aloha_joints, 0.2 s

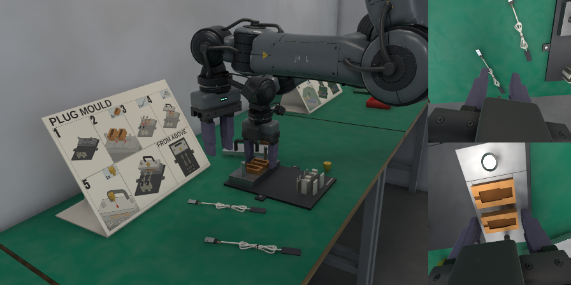R joints 6 6 -42 74 -29 -73 -21, 335 -28 43, 0 0 -100, 100 0 0, 65. L joints -24 9 -12 122 29 -97 -31, 283 241 196, 0 0 -100, -28 -96 0, 35. Torso joints 671. Base. Camera -152 824 489, 57 -74 -36, -81 -59 -6
[-0.419, 0.155, -0.204, 2.122, 0.509, -1.690, -0.542, 0.37, 0.108, 0.101, -0.728, 1.287, -0.508, -1.268, -0.365, 0.69, 0.671, 0.000, 0.000, 0.000]

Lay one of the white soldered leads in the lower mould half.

[-0.434, 0.147, -0.199, 2.117, 0.516, -1.670, -0.540, 0.37, 0.099, 0.100, -0.714, 1.312, -0.520, -1.290, -0.363, 0.69, 0.672, 0.000, 0.000, 0.000]
